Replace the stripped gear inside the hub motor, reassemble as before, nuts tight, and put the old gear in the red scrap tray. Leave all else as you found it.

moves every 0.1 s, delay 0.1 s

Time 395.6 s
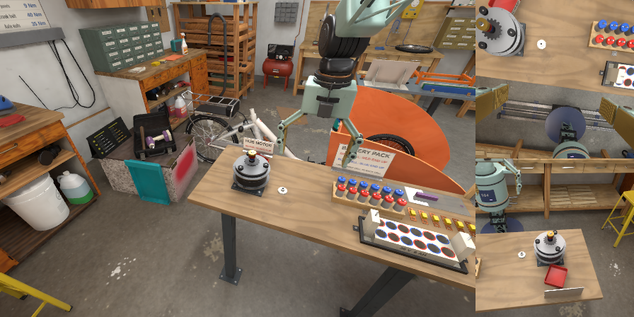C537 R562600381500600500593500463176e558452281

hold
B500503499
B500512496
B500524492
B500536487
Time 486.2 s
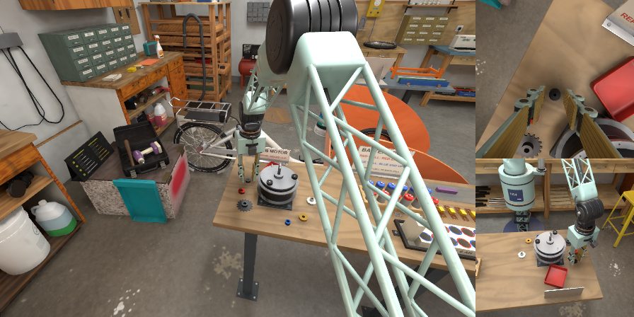C537 R516669439500600500599500517041e532510349

R500446499499538500500
R501444499499541500500
R502442498499541500500
R504442493499541500500
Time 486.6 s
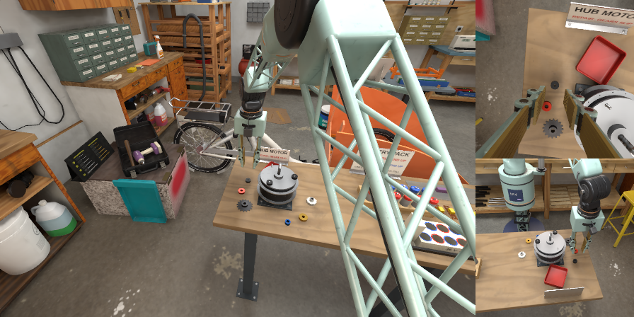C537 R516646438500600501595501469041e534498340

R507446487499541500500
R513456478499541500500
R519468468499542500500
R524487457499543500500
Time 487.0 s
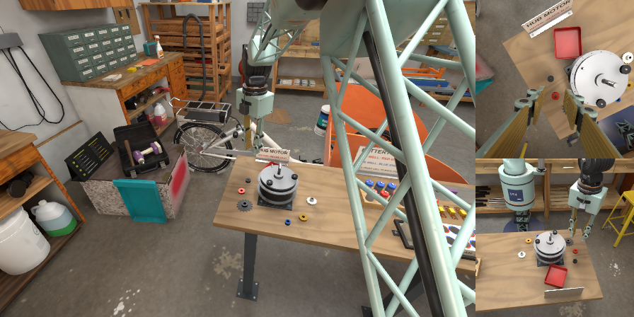C537 R519623433500600501559501420041e537485328

R528503450498544500500
R528517451498543500500
R526526456498543500500
R517534468498542500500
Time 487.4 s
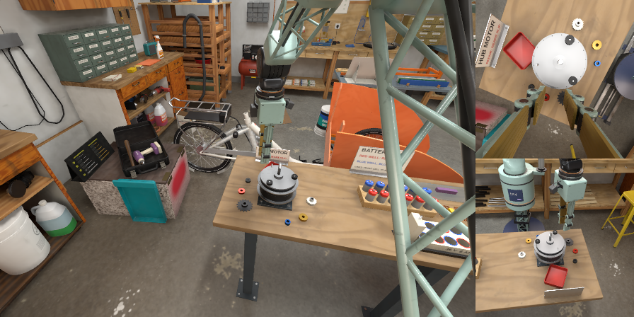C537 R530623413500600502498502400041e543472314

R509539483498540500500
R503538494498529499500
R501534498498513499500
R500523500
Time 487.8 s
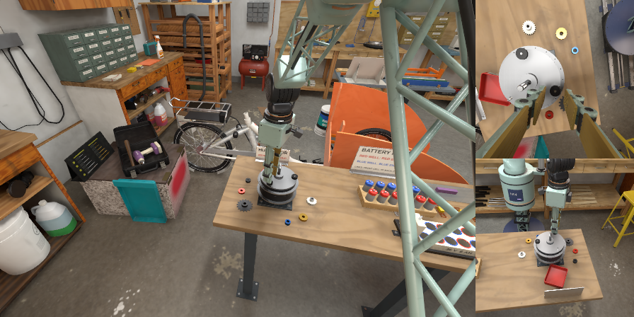C537 R535640404500600500443500418041e544475318

R501512500500500500460
hold
hold
hold
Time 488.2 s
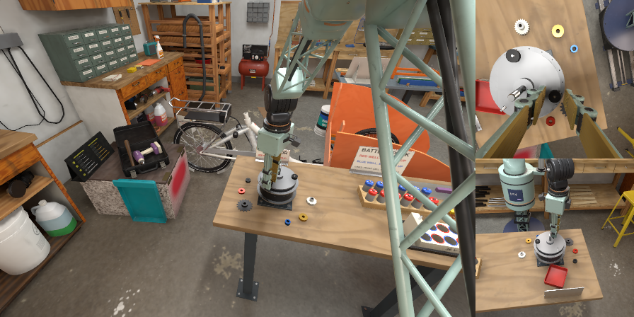C537 R535644404500600500442500418037e544477320

hold
hold
hold
hold
R500500500500483500500
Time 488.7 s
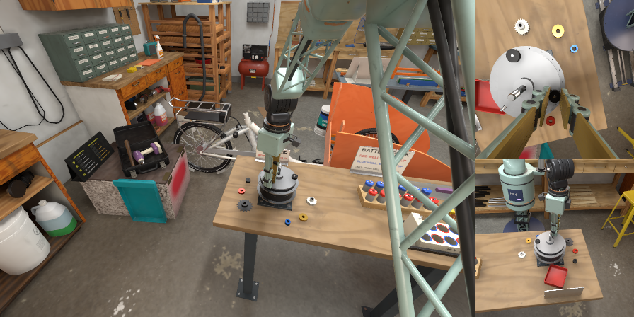C537 R535644404500600500443500418023e544477320

R500500500500465500500
R500500500500459500500
R500500500500459500500
R500500500500459500500
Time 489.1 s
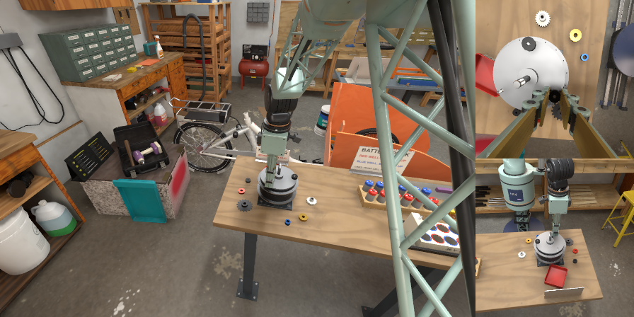C537 R535644404500600500480500402023e544477320

R500500500500459500500
R500500500500459500500
R500500500500459500500
R500500500500459500500
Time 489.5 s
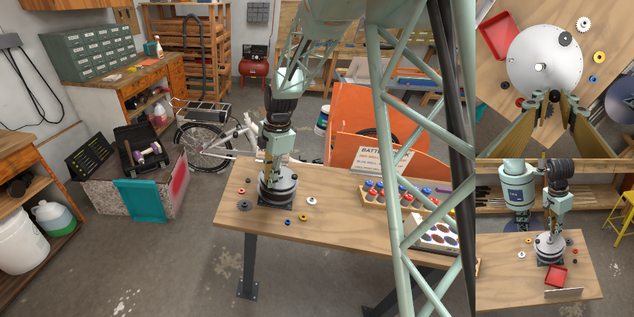C537 R535644404500600500541500409023e544477320

R500500500500459500500
R500500500500459500500
R500500500500459500500
R500500500500459500500
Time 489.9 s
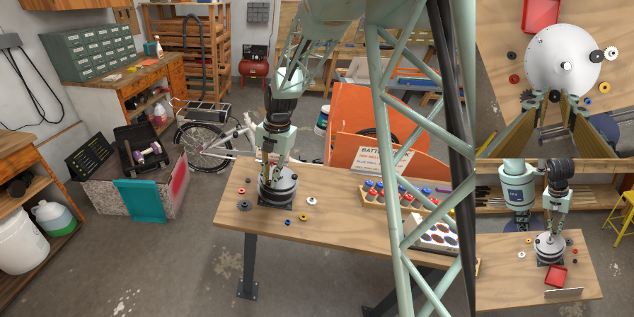C537 R535644404500600500586500449023e544477320

R500500499500460500500
R500500499500459500500
R500500499500459500500
R500500499500459500500
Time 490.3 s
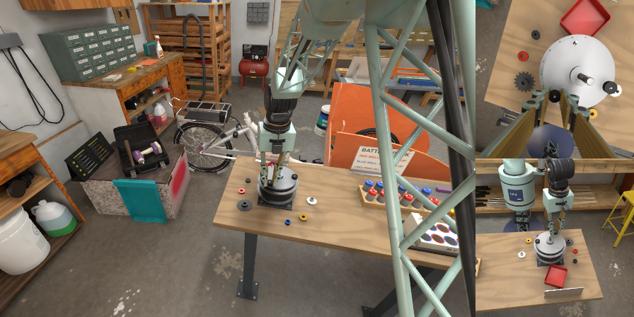C537 R535644404500600500599500517023e544477320

R500500499500459500500
R500500500500459500500
R500500500500459500500
R500500500500459500500
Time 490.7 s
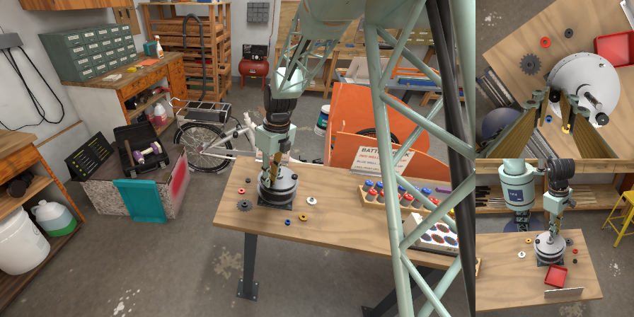C537 R535644404500600500576500565023e544477320

R501500500500460500500
R501500500500460500500
R500500500500459500500
R500500500500459500500
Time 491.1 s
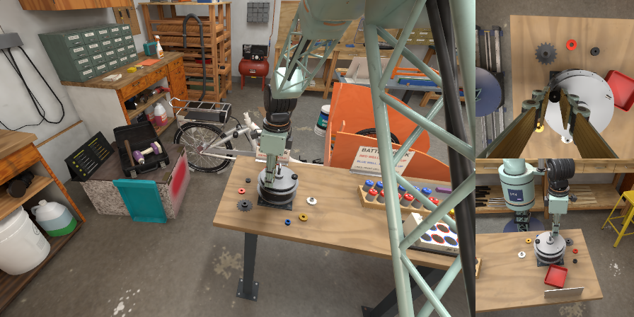C537 R535644404500600500525500597023e544477320

R500500500500459500500
R501500500500459500500
R501500500500459500500
R501500500500459500500
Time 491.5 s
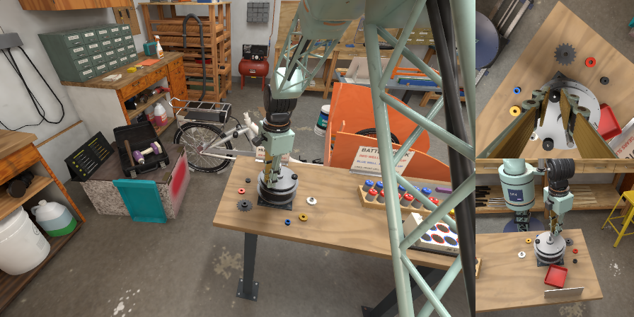C537 R535644404500600500464500593023e544477320

R500500500500459500500
R500500500500459500500
R500500500500459500500
R501500500500460500500
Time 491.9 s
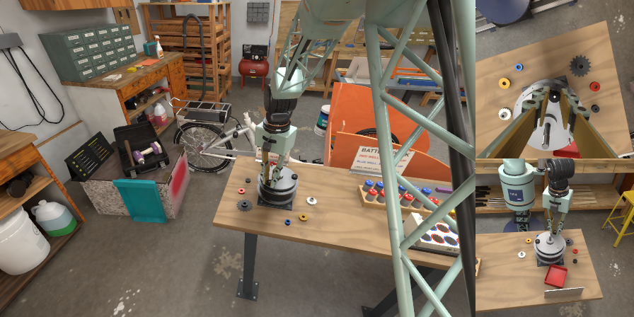C537 R535644404500600500416500554023e544477320

R501500500500467500500
R500500500500483500500
hold
hold
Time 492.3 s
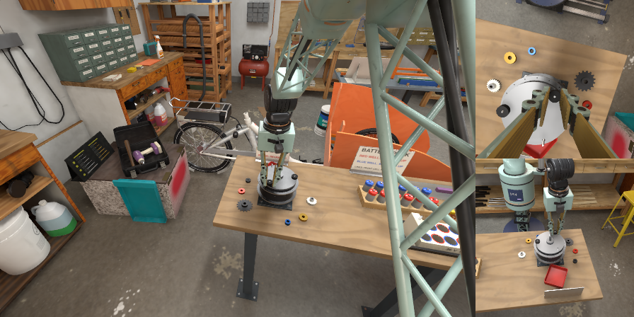C537 R535644404500600500401500512023e544477320

R500500500500500500512
hold
hold
hold
R500499500500502500500
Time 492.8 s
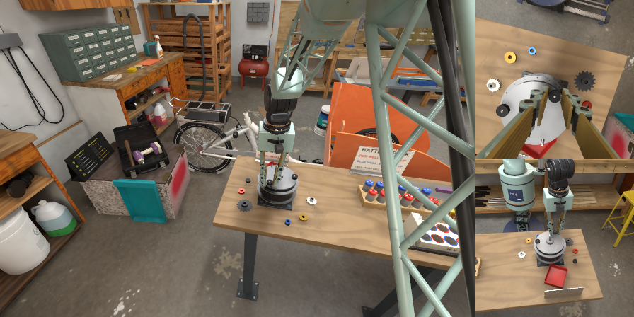C537 R535644404500600500401500512035e544477320

R500500500500515500500
R500500500500531500500
R500500500500539500500
R500500500500541500500
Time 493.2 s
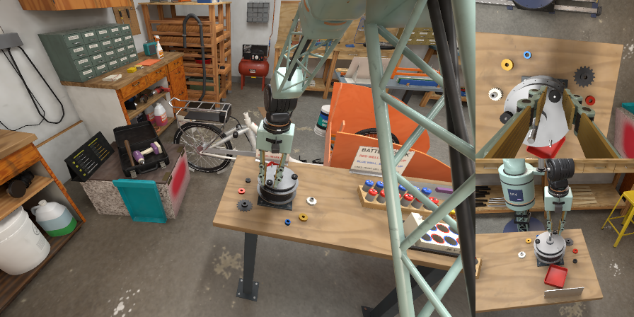C537 R535644404500600500406500534035e544477320

R500500500500541500500
R500500500500540500500
R500500500500540500500
R500500500500540500500
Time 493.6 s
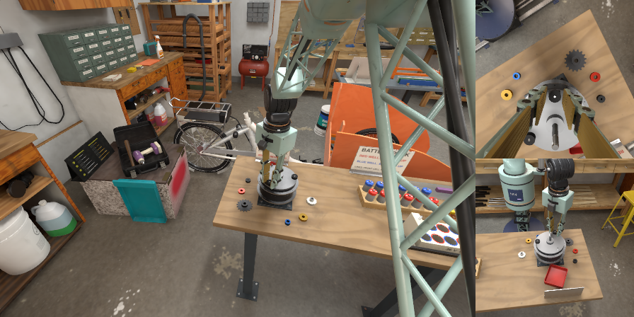C537 R535644404500600500443500582035e544477320

R500500500500540500500
R500500500500540500500
R500500500500541500500
R500500500500541500500
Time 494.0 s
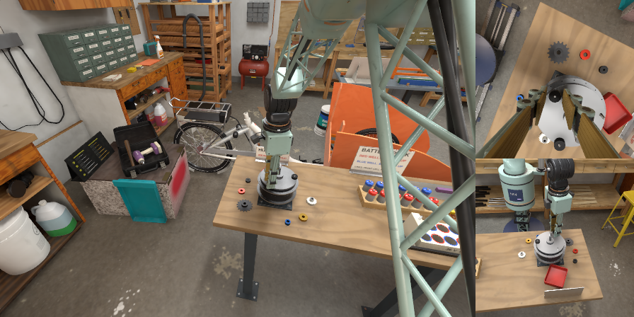C537 R535644404500600500500500600035e544477320

R500500500500540500500
R500500500500540500500
R500500500500540500500
R500500500500540500500
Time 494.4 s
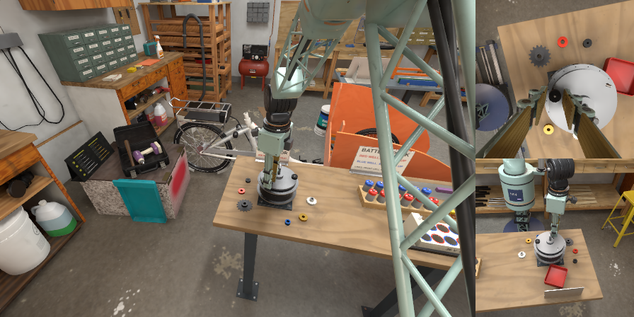C537 R535644404500600500558500582035e544477320

R500500500500540500500
R500500500500541500500
R500500500500541500500
R500500500500540500500
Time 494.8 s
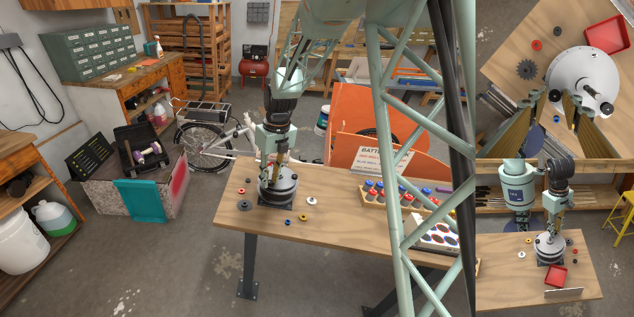C537 R535644404500600500594500533035e544477320

R500500500500540500500
R500500500500540500500
R500500500500540500500
R500500501500540500500
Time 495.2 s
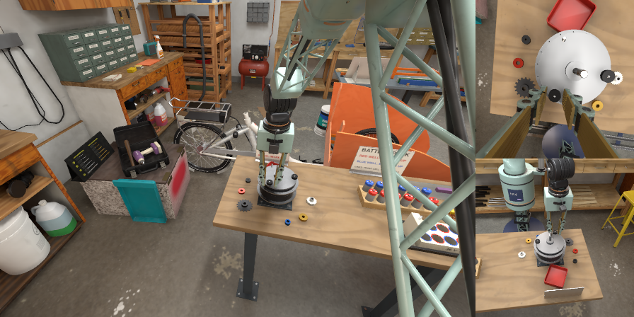C537 R535644404500600500596500473035e544477320

R500500501500540500500
R500500500500540500500
R500500500500540500500
R500500500500541500500
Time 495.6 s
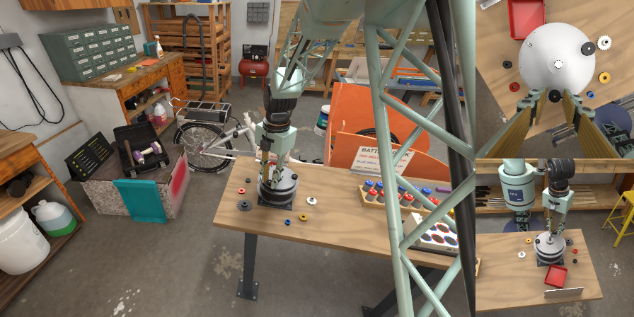C537 R535644404500600500564499423035e544477320

R500500500500541500500
R500500500501540500500
R500500500501536500500
R500500500500522500500
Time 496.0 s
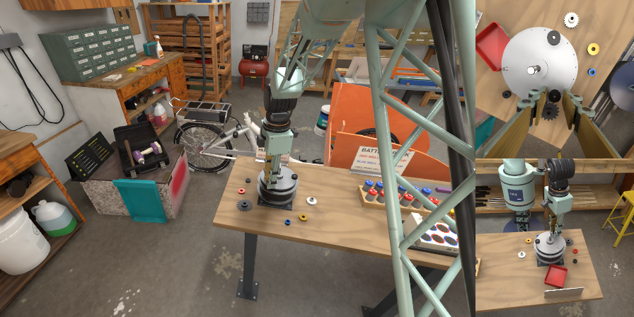C537 R535644404500600500508500400035e544477320

hold
hold
R500500500500499500465
hold
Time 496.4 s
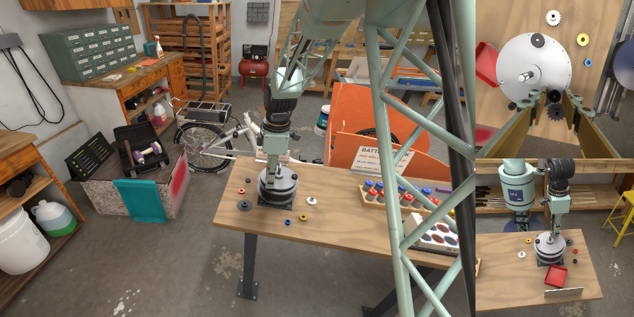C537 R535644404500600500488500401035e544477320

hold
hold
hold
hold
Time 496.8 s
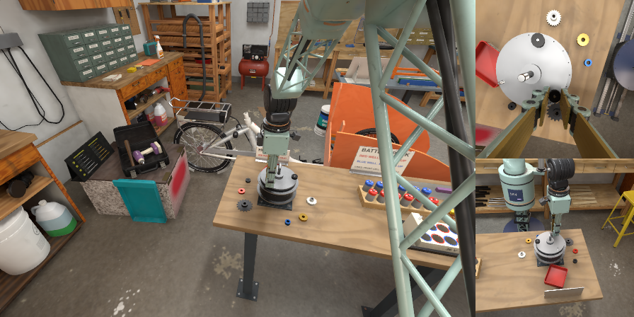C537 R535644404500600500489500401023e544477320

R500500500500496500500
R500500500500482500500
R500500500500467500500
R500500500500460500500
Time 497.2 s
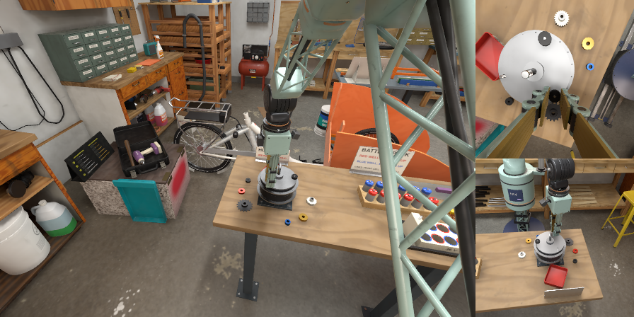C537 R535644404500600500507500400023e544477320

R500500500500459500500
R500500500500460500500
R500500500500460500500
R500500500500460500500
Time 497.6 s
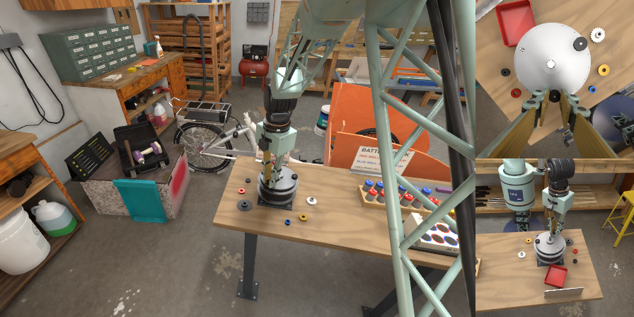C537 R535644404500600500563500422023e544477320

R500500500500460500500
R500500500500460500500
R500500500500459500500
R500500500500460500500
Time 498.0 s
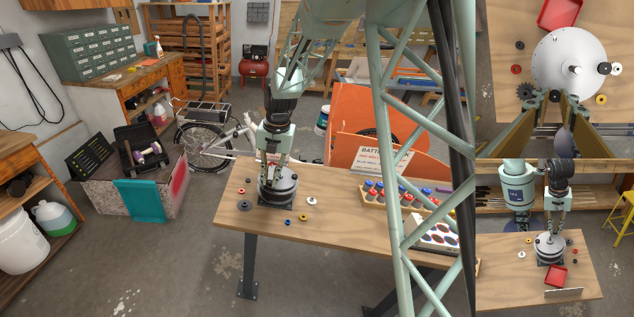C537 R535644404500600500596500473023e544477320

R500500500500460500500
R500500500500459500500
R500500500500459500500
R500500500500460500500
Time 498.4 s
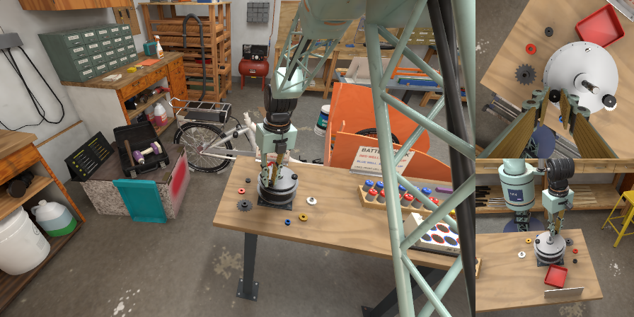C537 R535644404500600500594500533023e544477320

R500500500500460500500
R500500500500460500500
R500500500500459500500
R500500500500459500500
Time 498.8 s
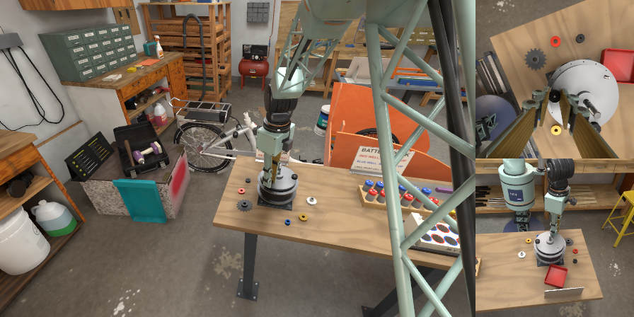C537 R535644404500600500559500581023e544477320

R500500500500460500500
R500500500500460500500
R500500500500460500500
R500500500500460500500
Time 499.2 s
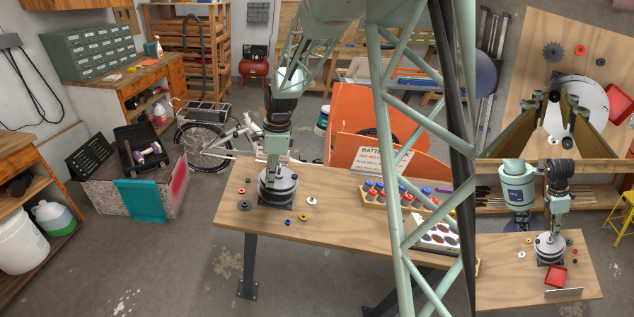C537 R535644404500600500501500600023e544477320

R500500500500459500500
R500500500500459500500
R500500500500460500500
R500500500500460500500
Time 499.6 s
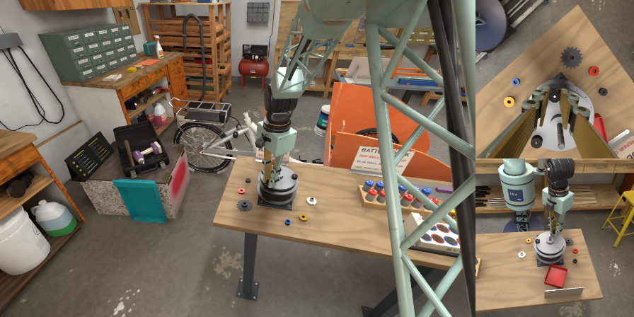C537 R535644404500600500443500582023e544477320

R500500500500460500500
R500500500500459500500
R500500500501459500500
R500500500501466500500
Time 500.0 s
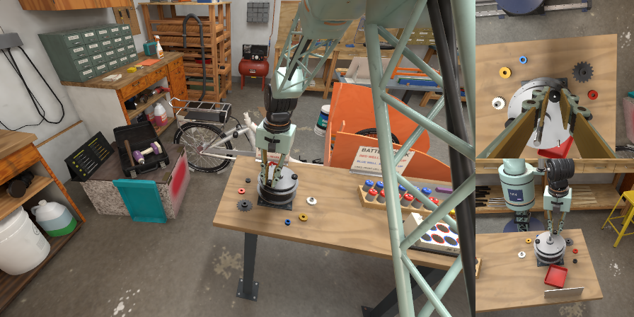C537 R535644404500600500406500535023e544477320

R500500500500482500500
hold
hold
R500500500500500500512
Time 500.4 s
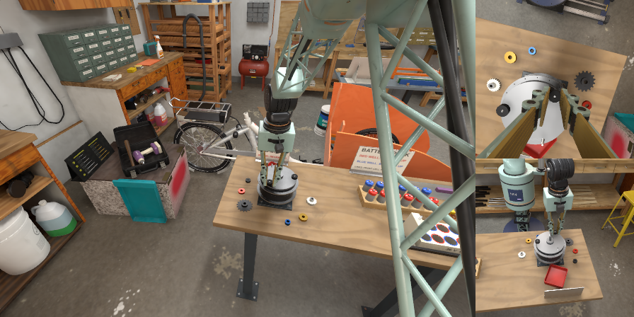C537 R535644404500600500401500512023e544477320

hold
hold
hold
R500499500500501500500
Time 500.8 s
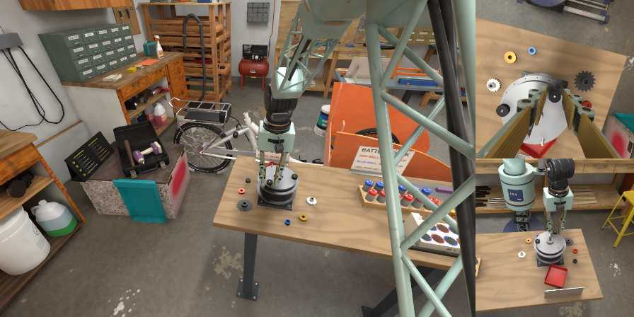C537 R535644404500600500401500512035e544477320

R500500500500514500500
R500500500500530500500
R500500500500539500500
R500500500500540500500
